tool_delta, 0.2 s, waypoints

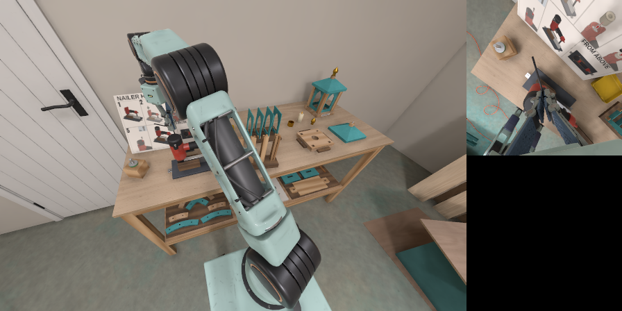R -261 389 544, 0 100 0, 30 0 95, 3. Base. Camera 616, 0 72 69, 100 0 0

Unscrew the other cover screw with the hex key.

R501499502500500500497 B500500500
